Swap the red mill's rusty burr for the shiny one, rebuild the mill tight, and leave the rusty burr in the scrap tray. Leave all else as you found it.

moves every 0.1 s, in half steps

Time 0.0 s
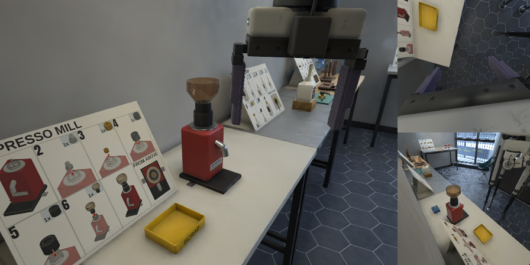C522 R523528329497600505599504490110e593492271

hold
R498500514500496500500
R493498535501492502500
R487496561502484503500
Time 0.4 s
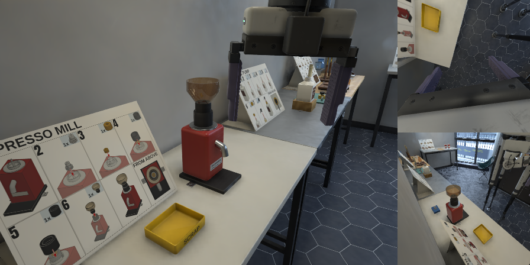C522 R523528332496600505600504492110e592491272

R483494583505478504500
R479492598505474504500
R476490605506472505500e433486544
R476490608506472505500e427500546
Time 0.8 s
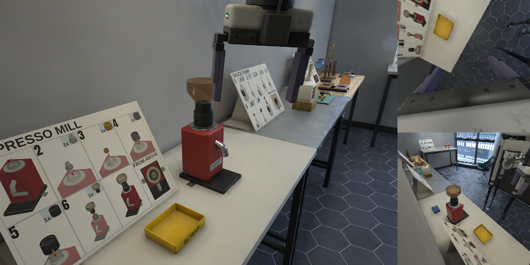C522 R518526355492599507599507513110e580487280

R476492608508472504500e428500554
R476492608508472504500e426506557
R477492609508472504500e430500564
R477492609508472504500e431506568
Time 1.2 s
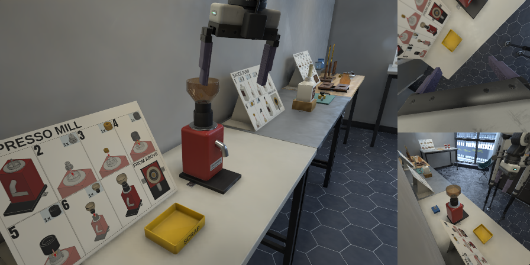C522 R513524378488599510594508534110e565487293

R476492608508472504500e434508573
R476492608508472504500e444498576
R477492607508472504500e453492579
R477492607509474506500e450508585
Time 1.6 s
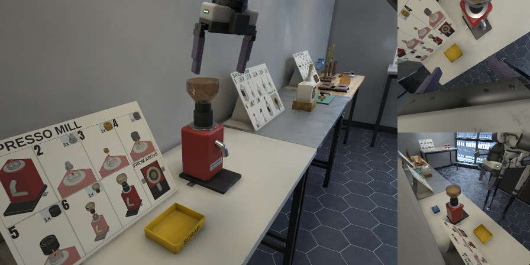C522 R509523398484598512586507551110e552487309

R476494608511474505500e453510587
R476498608511472502500e465498589
R476500608510472503500e473492590
R477502607510474503500
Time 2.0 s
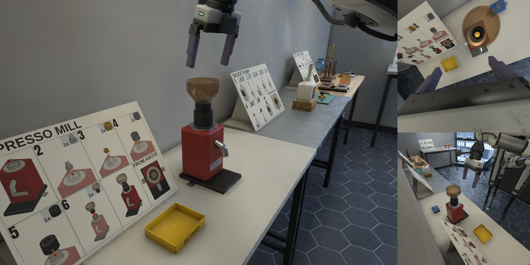C522 R503522423479597515572504569110e544487328

R478504604511474505500
R481506587510478503500e480522575
R484506568508484501500e482530562
R488506545506488501500e490518541
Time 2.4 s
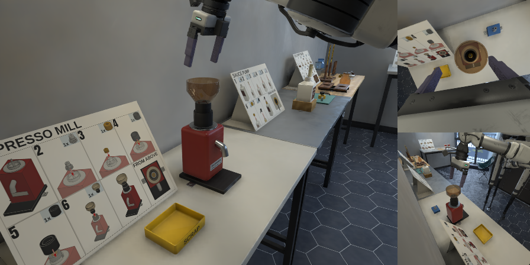C522 R500524439477596518562501578110e540490345

R492502527504492502500
R498500514
hold
hold
hold
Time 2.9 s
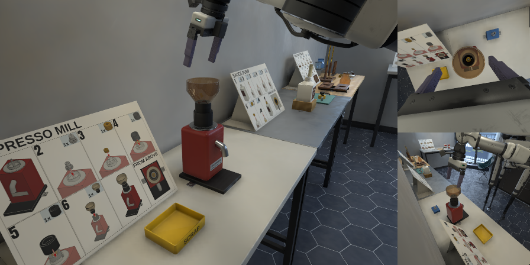C522 R499524443475595518559500581110e540491349

hold
R500516503
R500532507
R502544510
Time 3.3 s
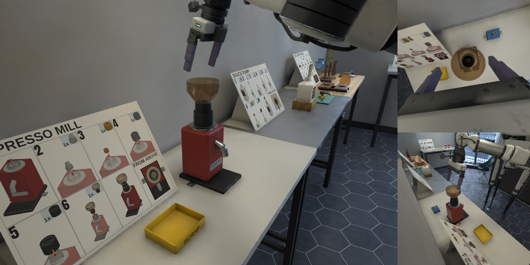C522 R499528444475595518559500581110e539492349

R502544510
R502542506
R501540504
R501538502
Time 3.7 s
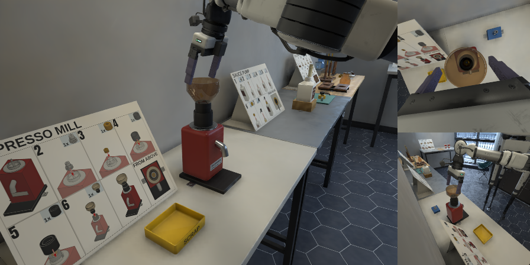C522 R500537446475595518559500581110e538496349

R500536500
R500534500
R500532500
R500526500
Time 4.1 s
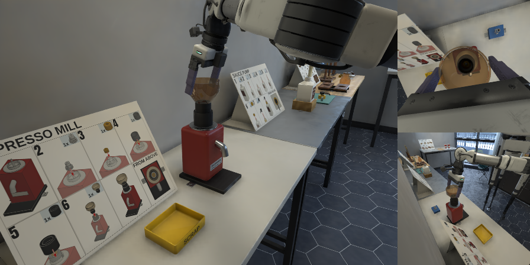C522 R500543446475595518559500581110e537499348

R500518500
hold
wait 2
R500500500500500500494
hold
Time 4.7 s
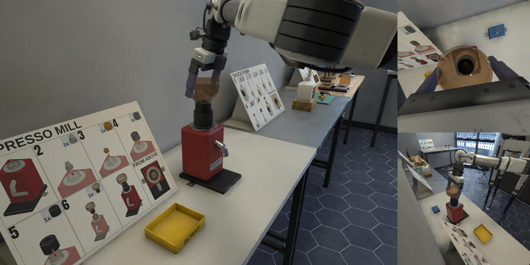C522 R500546446475595518559500581110e537500348

hold
R500500500500500500494
hold
R500500500500500500494
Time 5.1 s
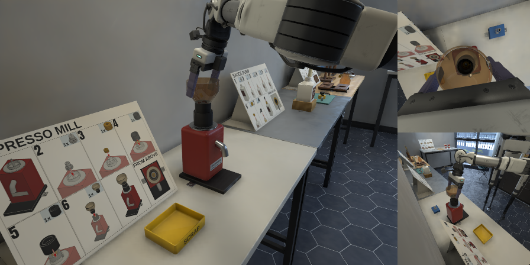C522 R500546446475595518559500581100e537500348

hold
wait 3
R500488500
R500472500
R506454501500502500500
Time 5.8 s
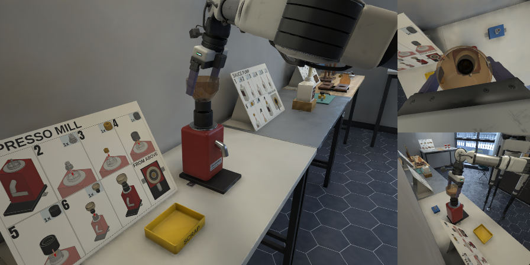C522 R499543446475595518559500581100e537499348

R516448506500504500500
R551462513500506500500
R585480523500508500500
R606492528500510500500
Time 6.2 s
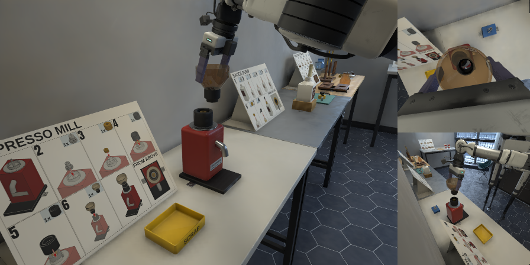C522 R509535448476595520563500578100e538494348

R611500529499510498500
R610508528499510498500
R608516529499512498500
R602536526500512500500
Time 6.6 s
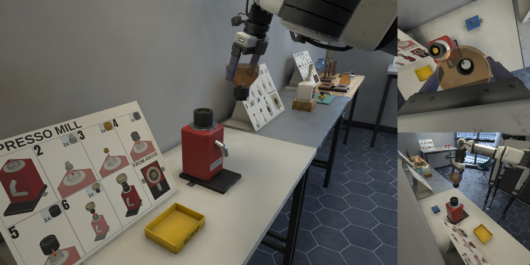C522 R533537454478595521568500573100e539492352

R591558524500512500500e494522526
R570580519500514497500
R548598513500514497500
R527608508500512500500
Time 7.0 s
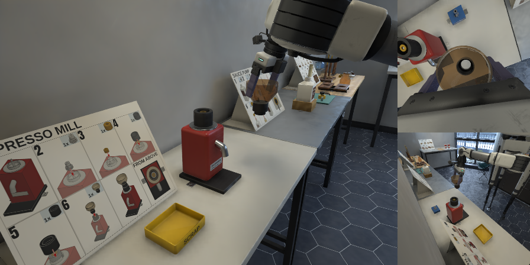C522 R548553458480595523575500566100e537499357

R515612504500510500500
R507612503500510500500
R503612500502510499500
R502612499502510499500
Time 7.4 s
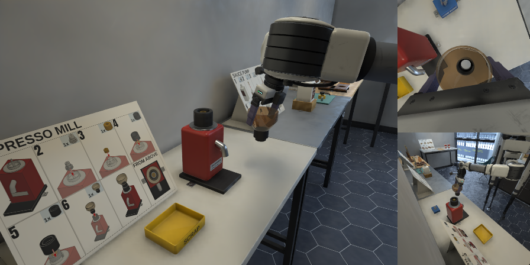C522 R550577459482595524580500560100e535510358

R502608499500508500500
R500592500501506502500
R500570500
R499544498
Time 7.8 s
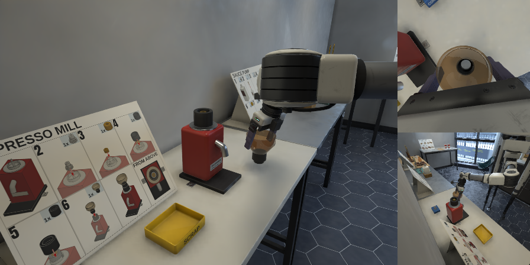C522 R550595459482595525582500557100e535521359

R500526500
R499516498
R500512500
R500508500
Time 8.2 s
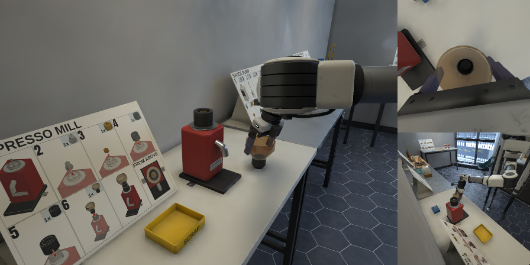C522 R550600459482595526582500557100e535523360

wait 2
R500504500500500500510
R500502500
R500500500
hold
